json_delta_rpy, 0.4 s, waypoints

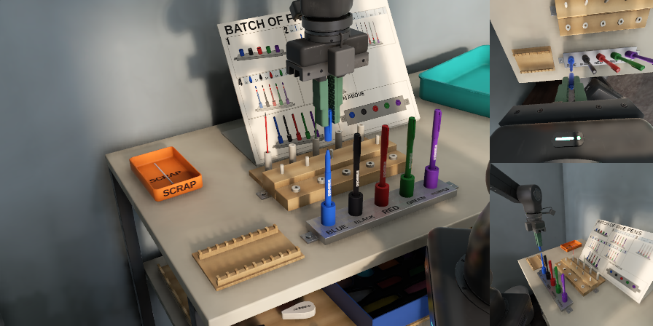R 325 -151 208, -1 0 -100, -78 -62 1, 10. Camera 257 629 550, 22 -85 -47, -97 -21 -7

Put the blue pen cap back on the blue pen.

{"arm": {"position": {"x": 0.2, "y": -0.7, "z": -9.3}, "grip": 0.00}}
